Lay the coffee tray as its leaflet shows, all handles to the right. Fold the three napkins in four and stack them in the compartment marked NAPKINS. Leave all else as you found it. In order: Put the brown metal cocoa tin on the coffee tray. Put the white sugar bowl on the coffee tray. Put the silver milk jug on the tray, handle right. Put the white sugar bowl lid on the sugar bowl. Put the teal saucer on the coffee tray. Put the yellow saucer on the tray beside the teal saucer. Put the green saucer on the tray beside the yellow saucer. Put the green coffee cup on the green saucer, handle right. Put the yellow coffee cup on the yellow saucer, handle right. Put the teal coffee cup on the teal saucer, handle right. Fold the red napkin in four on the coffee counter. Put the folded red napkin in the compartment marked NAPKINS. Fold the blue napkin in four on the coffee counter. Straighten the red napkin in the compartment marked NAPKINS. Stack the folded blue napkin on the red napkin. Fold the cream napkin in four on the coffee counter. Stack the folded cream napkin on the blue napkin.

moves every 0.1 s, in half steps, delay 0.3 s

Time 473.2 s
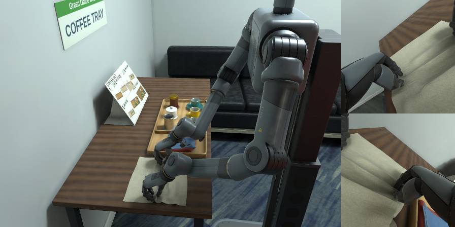C529 R490714515499600495401500514004t517539622i525558623m506560623r486558621e572625571 L482713462500600505599500486009t517469624i524444625m506442625r487449621e565622405

R502506502r500498500 Lt501492499i500502499m500502500
Ri500498500m500499501 Lt501488497i500503498m500503499
L500508498t501489497
R502508500 Lt501489497i500505498
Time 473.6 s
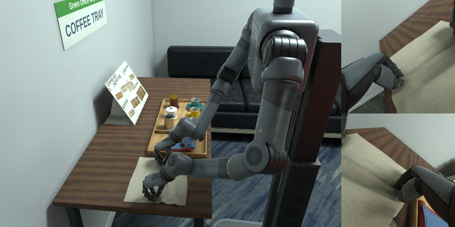C529 R490714515499600495401500514001t517540621i524556623m506559623r487556621e572625571 L482713462500600505599501486002t517467624i524451624m506445624r487452621e565623405

hold
R502508502t500503499m500499500 L502506498
hold
L500508498m500503499
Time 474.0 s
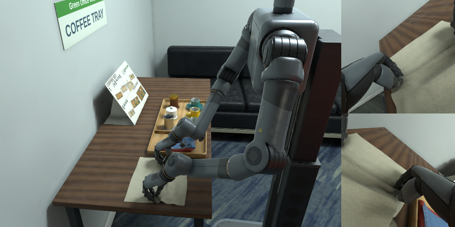C529 R490714515499600495401500514000t517541621i524556623m506557623r487554621e572625571 L482714462500600505599501486000t516463623i524448624m506446624r487453621e565623405

R502506502r500499500
hold
R500508500i500498499 Li499507497
hold
Rm500500501
hold
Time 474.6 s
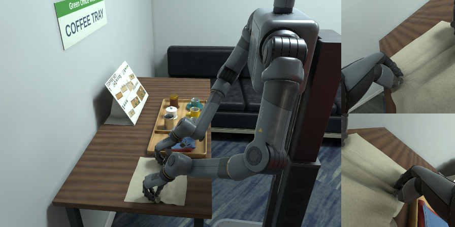C529 R490714515499600495401500514000t517540621i524556623m506557623r487554621e572625571 L482714462500600505599501486000t516462623i524448625m506446624r487453621e565623405

Ri500498500
R502506502
L502506498
hold
L500508498i499507498
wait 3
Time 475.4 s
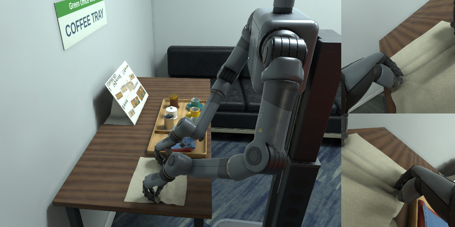C529 R490714515499600495401500514000t517540621i524555624m506556623r487553621e572625571 L482714462500600505599501486000t516462623i524448625m506446624r487453621e565623405

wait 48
R500498500 L501498496
R500486500 L501486496
R498472500t501504499m500499500 L500472498
R500464502502498500500i500497499 L500464498498500498500
